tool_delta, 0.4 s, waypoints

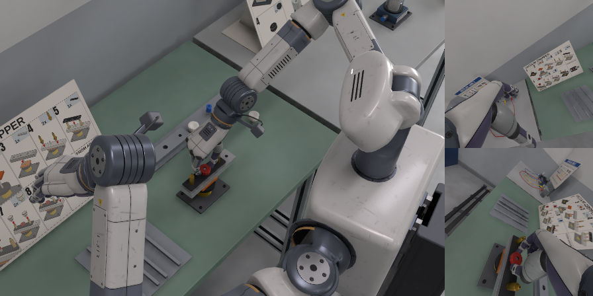R 35 1331 1049, 1 100 0, -79 0 -61, 11, tips 15 29 124, 15 66 125, 6 45 63, -10 42 56, -22 41 51. L -177 887 619, 0 100 0, 87 0 -49, 96, tips 15 12 123, 21 -106 124, 4 -106 125, -13 -107 122, -28 -104 102. Base. Camera 1435, 5 76 64, 100 -6 0

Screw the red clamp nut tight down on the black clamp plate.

R500501500501500552489t505538481i508460479m500500500r500500500l501498501 L500499500 B500500500
